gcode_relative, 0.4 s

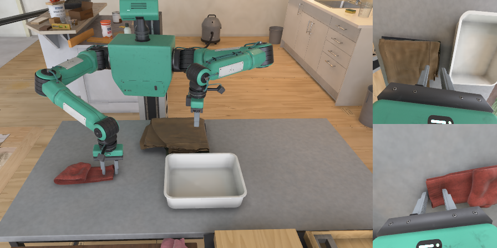R 672 -32 14, 2 -7 -100, 22 -97 7, 39. L 527 311 182, 0 0 -100, 100 0 0, 29. Base. Camera 1509 338 815, -83 -6 -55, -8 100 1

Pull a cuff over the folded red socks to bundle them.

T1 G91 G1 X0.6 Y-3.3 Z0.9 A-0.7 B-0.1 C0.0 S28.9
